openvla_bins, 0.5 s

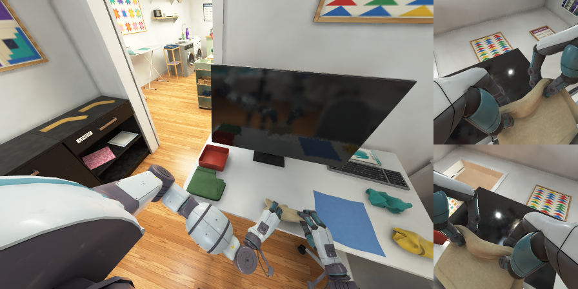R 385 331 651, -6 -24 97, -3 -97 -25, 3, tips 24 51 151, 30 75 155, 6 73 154. L 275 308 677, 55 -10 83, -31 90 32, 4, tips 23 -43 154, 32 -67 155, 7 -67 156. Base. Head 25 43. Camera 1080, 0 -73 -68

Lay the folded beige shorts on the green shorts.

115 79 130 136 127 129 0 128 128 128 128 128 128 128 128 128 116 78 129 135 132 124 0 128 128 128 128 128 128 128 128 128 128 128 128 128 128
